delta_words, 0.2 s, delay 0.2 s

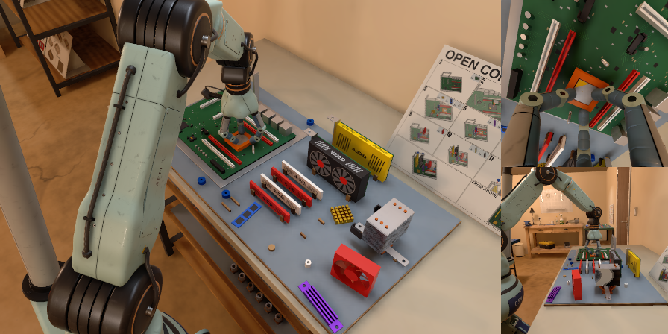R -46 683 782, 2 100 0, 79 -1 61, 31, tips 0 -22 143, 18 10 142, -25 13 145. Base. Camera 726, -3 71 70, 100 4 0

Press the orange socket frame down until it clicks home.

R left 2 down 7 tipaway 0 close 19t500502500i494497498m512495495 B500500500
